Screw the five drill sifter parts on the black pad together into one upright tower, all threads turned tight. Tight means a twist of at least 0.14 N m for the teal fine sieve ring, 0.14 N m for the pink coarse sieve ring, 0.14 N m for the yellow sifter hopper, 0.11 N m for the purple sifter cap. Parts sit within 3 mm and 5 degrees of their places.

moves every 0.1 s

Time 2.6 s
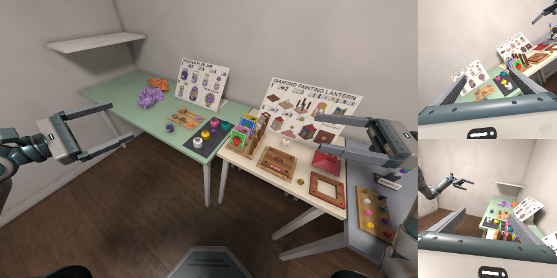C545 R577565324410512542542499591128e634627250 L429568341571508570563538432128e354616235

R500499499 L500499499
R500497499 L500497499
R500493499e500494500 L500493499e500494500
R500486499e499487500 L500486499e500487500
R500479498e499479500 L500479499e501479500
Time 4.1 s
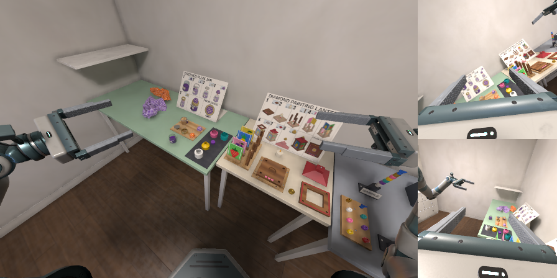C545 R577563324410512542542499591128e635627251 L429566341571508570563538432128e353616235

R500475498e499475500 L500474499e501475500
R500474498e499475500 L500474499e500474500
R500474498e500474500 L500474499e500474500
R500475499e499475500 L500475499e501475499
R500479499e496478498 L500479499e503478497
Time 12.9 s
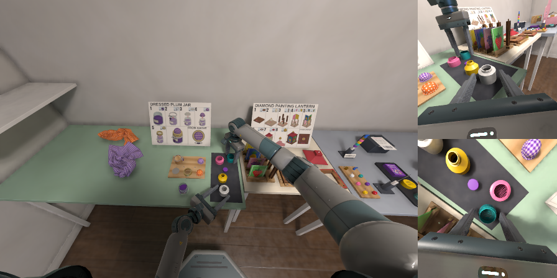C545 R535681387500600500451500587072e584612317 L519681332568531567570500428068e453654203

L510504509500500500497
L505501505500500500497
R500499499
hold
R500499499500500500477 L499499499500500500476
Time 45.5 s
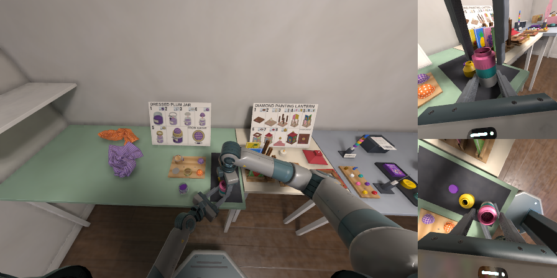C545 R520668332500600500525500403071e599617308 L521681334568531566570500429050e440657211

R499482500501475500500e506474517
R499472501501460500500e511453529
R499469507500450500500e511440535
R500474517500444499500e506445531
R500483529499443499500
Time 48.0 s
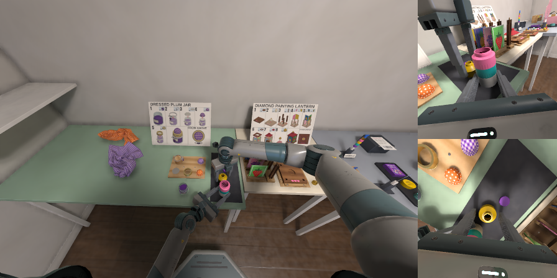C545 R519682352500600500591500542068e597598321 L521681334568531566570500428050e440657211

R500509499
hold
hold
R500499499500500500480
hold
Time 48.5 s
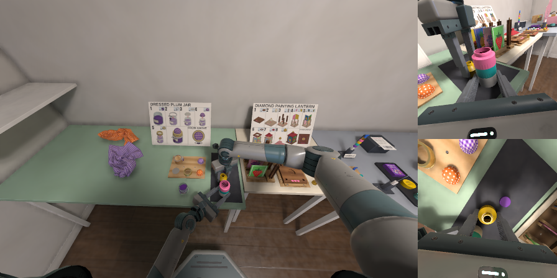C545 R519683352500600500591500542051e597599321 L521681334568531566570500428050e440657211

hold
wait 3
R499493500
R499485499
R499475499500498500500
R500467499500493500500
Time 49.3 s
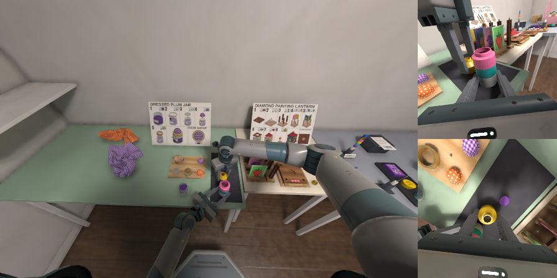C545 R519678352500600500590500543051e597598322 L521681334568531566570500428050e440657211

R500466500500480500500
R500469499500465500500e503472511
R499473499500451499500
R499474499500443499500
R499476499500439500500
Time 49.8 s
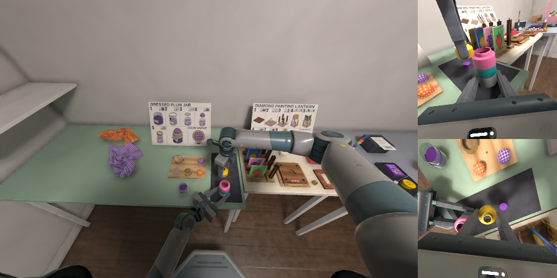C545 R519666352500600501549499587051e599586326 L521682334568531566570500428050e440657211

R500476499500438500500
R500477498500438500500
R500478498500438499500
R500482494500438499500
R499486491500438499500
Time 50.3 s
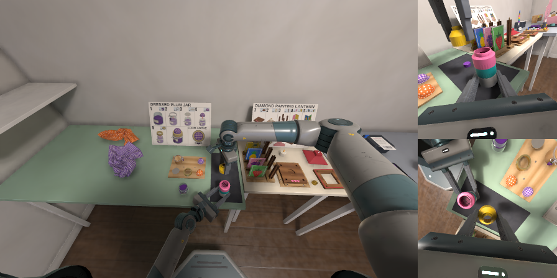C545 R519657351500600501458499591051e600576329 L521682334568531566570500428050e440657211

R500493486499438500500
R500496483499438500500
R500499481499438500500
R500499480500438499500e500486503
R500499480500438499500
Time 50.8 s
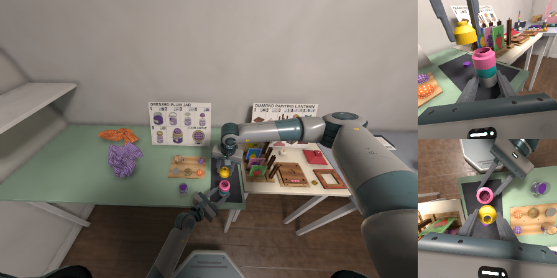C545 R519656344500600500402500520051e601570329 L521682334568531566570500428050e440656211

R499499480500438500500
R500499481500439500500
R500500481500439500500
R500499481500439499500
R500500481500441499500
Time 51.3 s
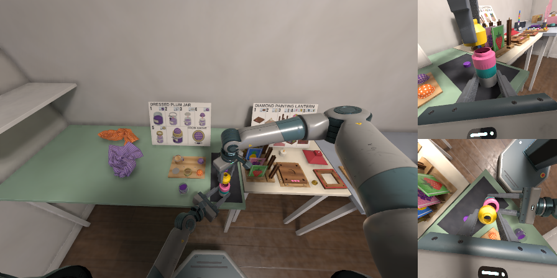C545 R519656336500600501425500433051e601565330 L521681334568531566570500428050e440657211

R499502484500451500500
R500504488500463500500
R500505493500479500500
R500505496
R499504498
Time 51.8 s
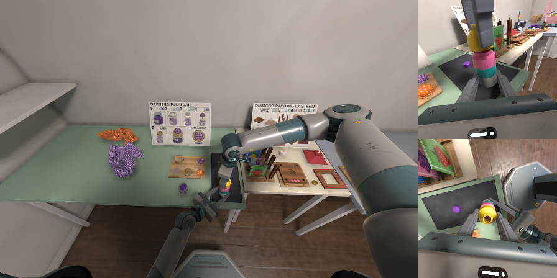C545 R520658332500600500459500409051e600564331 L521681334568531566570500428050e440657211

R499503499
R499501499500500500500
R500500499
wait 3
R500501499
R500503499
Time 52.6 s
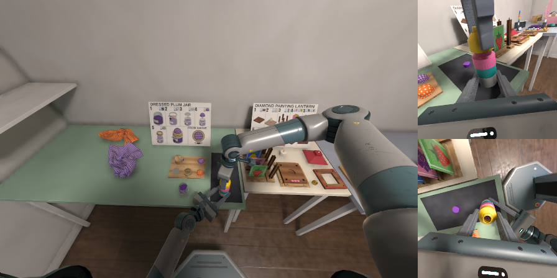C545 R520659332500600500459500409051e600565331 L521681334568531566570500428050e440657211

R500505499
R500505499500502500500
R500503499500516500500e498503500
R500501499500533500500
R500501499500551500500
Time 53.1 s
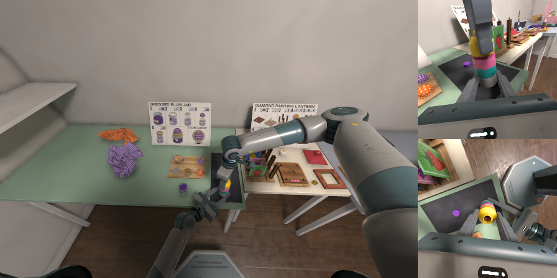C545 R520660332500600500445500417051e600566330 L521681334568531566570500428050e440657211

R500501499500562500500
R500501499500568500500
R500501499500570500500
R499501499500571500500
R499501499500571500500
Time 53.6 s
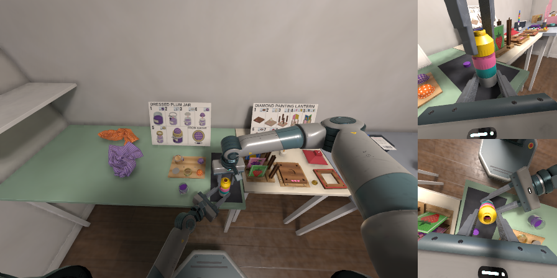C545 R520660332500600500400500500051e602575328 L521681334568531566570500428050e440657212

R500501500500571500500e504520493
R500501500500571501500
R500501500500571501500
R500500499500571500500
R499500500500571500500e501519493
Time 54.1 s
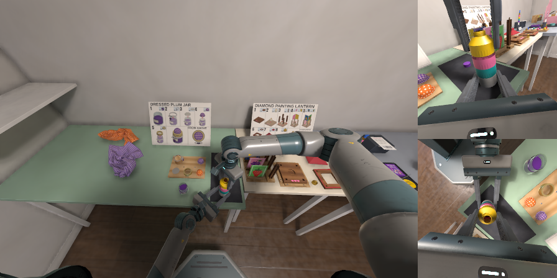C545 R520661332500600500451500587051e603584325 L521681334568531566570500428050e440657212

R499500500500571500500
R500500500500571500500
R500500499501570500500
R500500499501570500500
R500500500501570500500
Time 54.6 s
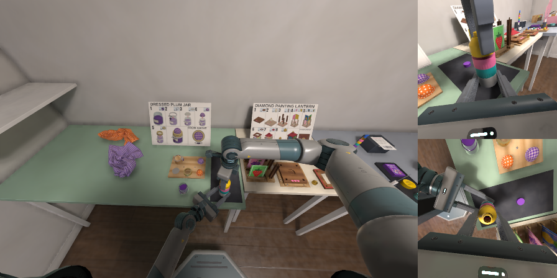C545 R520661332500600500552500585051e603592321 L521681334568531566570500428050e440657212

R500500500500571500500
R500500500500571500500
R500500499500571500500e498522489
R500500499501570500500
R500500499501570500500
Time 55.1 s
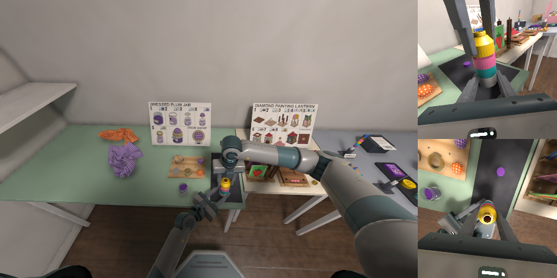C545 R520661332500600500600500495051e602602317 L521681334568531566570500428050e441657212

R500500499500570500500
R500500500500571500500
R500500499500568500500e492523487
R500500499500555500500e497509495
R500500499500539500500e500500500
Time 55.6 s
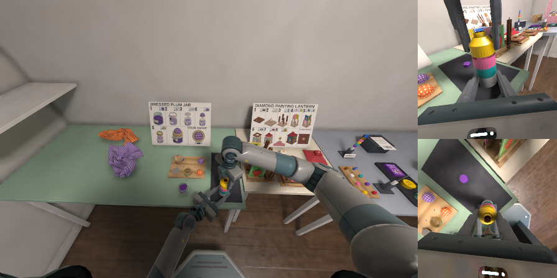C545 R520661332500600500549500413051e599612311 L521681334568531566570500428050e441657212

R500500499500522500500
hold
hold
hold
hold
R500500499500500500510
